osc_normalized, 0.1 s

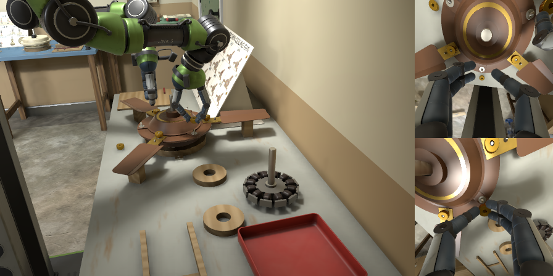R 475 -66 120, 5 -2 -100, 94 -33 5, 11, tips 0 -15 144, 12 12 146, -12 14 146. L 370 27 157, 0 4 -100, -3 -100 -4, 28, tips 0 22 144, 12 -23 146, -12 -22 146. Base. Camera 312 -995 526, 19 87 -45, 97 -23 -4

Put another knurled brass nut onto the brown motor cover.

[-0.004, -0.004, -0.006, 0.002, -0.012, 0.018, 0.99, 0.000, 0.000, 0.000, 0.000, 0.000, 0.000, 0.000, 0.000, 0.000, -0.118, 0.005, -0.092, 0.000, 0.000, 0.000, 0.66, 0.000, -0.025, -0.014, 0.000, 0.017, -0.012, 0.000, 0.025, -0.012, 0.000, 0.000, 0.000]
